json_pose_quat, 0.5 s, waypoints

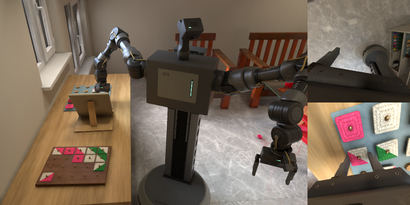R -128 -638 31, 0 0 -100, 43 -90 0, 55. L 446 482 229, 0 0 -100, 0 -100 0, 110. Base. Camera 1224 287 947, -80 -31 -51, -36 93 1
{"right": {"position": [-0.128, -0.638, 0.031], "rotation": [0.000, 0.975, 0.223, -0.002], "gripper": 0.055}, "left": {"position": [0.446, 0.482, 0.229], "rotation": [0.000, 1.000, 0.000, 0.000], "gripper": 0.110}, "base": [0.000, 0.000, 0.000]}

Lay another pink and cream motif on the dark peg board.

{"right": {"position": [-0.116, -0.649, 0.062], "gripper": 0.040}, "left": {"position": [0.446, 0.481, 0.229]}}
